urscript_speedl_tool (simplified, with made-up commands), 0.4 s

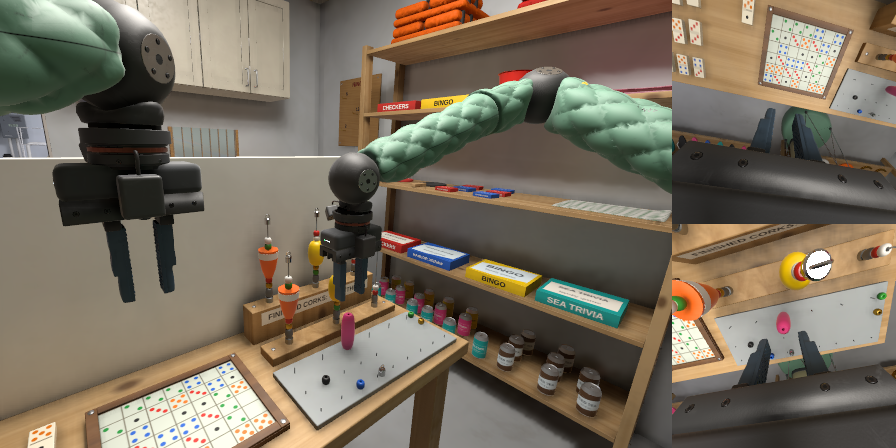R 34 266 547, 1 100 0, 77 0 64, 38. L -189 144 300, 0 100 0, 77 0 63, 24. Camera 401, 1 25 97, 100 -3 0

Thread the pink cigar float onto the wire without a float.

right: speedl(in_tool([-0.001, 0.000, 0.045, 0.00, 0.02, 0.00]), a=5)
right: rq_move(167)
left: speedl(in_tool([0.000, 0.000, 0.000, 0.00, 0.00, 0.00]), a=5)
left: rq_move(199)
